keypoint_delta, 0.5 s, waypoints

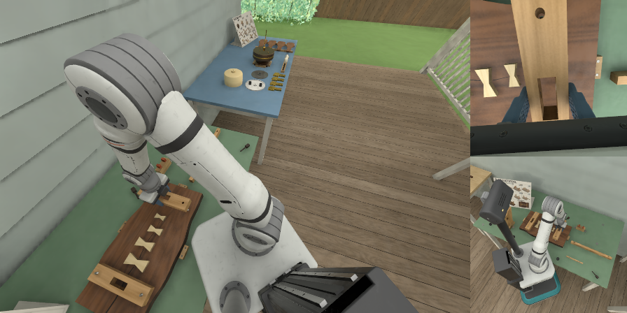R -309 659 255, 0 100 1, 30 0 95, 50. Base. Camera 777, 0 81 59, 100 0 0

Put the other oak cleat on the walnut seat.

R499513498503500511496499492 B500500500
